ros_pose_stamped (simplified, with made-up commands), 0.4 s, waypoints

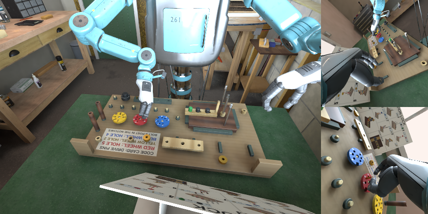R 485 -142 857, 22 -27 -94, 94 31 13, 6, tips 17 32 106, 18 62 108, 7 43 74. L 528 287 989, 0 1 -100, -17 99 1, 42, tips 15 -18 125, 24 -75 126, 6 -75 125. Base. Camera 925 5 1306, -74 -12 -66, -14 99 -3
right_pose: {position: {x: 0.4848, y: -0.1424, z: 0.8574}, orientation: {x: 0.586, y: 0.791, z: -0.044, w: 0.173}}
right_gripper: {position: 0.0056}
right_thumb: {thumb_x: 0.0172, thumb_y: 0.0321, thumb_z: 0.1063}
right_index: {index_x: 0.0178, index_y: 0.0622, index_z: 0.1083}
right_middle: {middle_x: 0.0065, middle_y: 0.0433, middle_z: 0.0740}
left_pose: {position: {x: 0.5277, y: 0.2867, z: 0.9892}, orientation: {x: -0.086, y: 0.996, z: 0.003, w: 0.002}}
left_gripper: {position: 0.0416}
left_thumb: {thumb_x: 0.0150, thumb_y: -0.0183, thumb_z: 0.1245}
left_index: {index_x: 0.0240, index_y: -0.0750, index_z: 0.1255}
left_middle: {middle_x: 0.0062, middle_y: -0.0750, middle_z: 0.1253}
base: {forward: 0.0000, left: 0.0000, turn_left: 0.000}

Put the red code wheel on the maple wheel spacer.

right_pose: {position: {x: 0.4851, y: -0.1503, z: 0.8605}, orientation: {x: 0.728, y: 0.684, z: -0.014, w: 0.047}}
right_gripper: {position: 0.0062}
right_thumb: {thumb_x: 0.0173, thumb_y: 0.0318, thumb_z: 0.1065}
right_index: {index_x: 0.0177, index_y: 0.0622, index_z: 0.1083}
right_middle: {middle_x: 0.0065, middle_y: 0.0434, middle_z: 0.0742}
left_pose: {position: {x: 0.4594, y: 0.3222, z: 0.9824}, orientation: {x: -0.099, y: 0.995, z: 0.000, w: -0.001}}
left_gripper: {position: 0.0427}
left_thumb: {thumb_x: 0.0151, thumb_y: -0.0180, thumb_z: 0.1247}
left_index: {index_x: 0.0242, index_y: -0.0748, index_z: 0.1257}
left_middle: {middle_x: 0.0062, middle_y: -0.0755, middle_z: 0.1257}
base: {forward: -0.0001, left: -0.0002, turn_left: 0.000}
